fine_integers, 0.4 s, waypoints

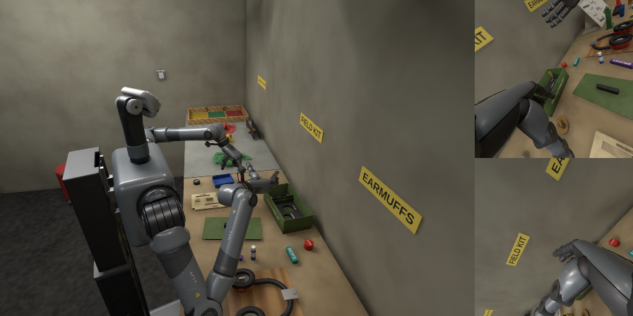R 488 -40 1160, 51 86 4, 81 -46 -36, 96, tips 17 -13 122, 29 106 123, 6 107 125, -18 107 121. L 481 245 1007, -4 -4 -100, -63 78 0, 71, tips 17 13 122, 29 -105 123, 6 -44 75, -13 -40 67. Base. Camera 28 -810 1709, 36 80 -48, 91 -42 -1
48765,-3989,116021,-16081,-5606,-13526,9600,1684,-1271,12193,2906,10597,12349,560,10700,12461,-1797,10679,12108,48145,24455,100725,10279,-29147,306,7088,1683,1294,12185,2896,-10498,12350,560,-4390,7513,-1312,-4039,6666,0,0,0

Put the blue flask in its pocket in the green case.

48777,-4005,115992,-16086,-5603,-13525,9600,1682,-1267,12195,2905,10593,12350,560,10697,12462,-1797,10676,12109,43526,23599,98333,7498,-28693,511,7085,1683,1262,12196,2906,-10499,12348,560,-4345,7544,-1294,-4064,6673,-6,0,-1
